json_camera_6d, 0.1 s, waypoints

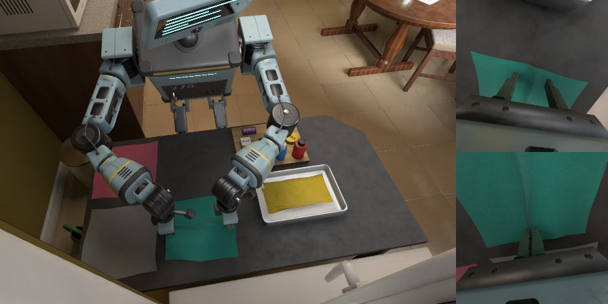R -200 268 932, 1 58 81, 15 80 -58, 3. L 2 239 936, 2 59 81, 15 80 -59, 55. Base. Camera 925, -1 -58 -81
{"right": {"position": [-0.200, 0.268, 0.932], "rotation": [0.988, -0.134, 0.079, 0.155, 0.800, -0.579], "gripper": 0.003}, "left": {"position": [0.002, 0.239, 0.936], "rotation": [0.989, -0.130, 0.071, 0.147, 0.796, -0.587], "gripper": 0.055}, "base": [0.000, 0.000, 0.000]}

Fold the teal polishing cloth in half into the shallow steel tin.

{"right": {"position": [-0.200, 0.269, 0.934], "rotation": [0.988, -0.131, 0.080, 0.153, 0.802, -0.577], "gripper": 0.003}, "left": {"position": [0.001, 0.242, 0.937], "rotation": [0.989, -0.128, 0.074, 0.147, 0.796, -0.587], "gripper": 0.066}, "base": [0.000, -0.001, 0.000]}
